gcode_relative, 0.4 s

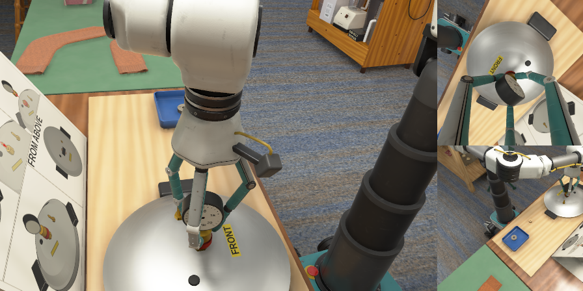R 532 118 960, 0 0 -100, 100 -1 0, 24, tips 0 -18 198, 17 8 199, -15 9 199. Camera 659 434 1380, -32 -72 -62, -94 34 8

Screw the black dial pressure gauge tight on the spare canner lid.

G91 G1 X0.2 Y-0.7 Z-0.2 A0.0 B0.2 C-44.0 S8.6
M100 (thumb) 0.0 1.0 0.0
M100 (index) -2.6 0.4 -1.0
M100 (middle) 0.0 -1.1 0.0
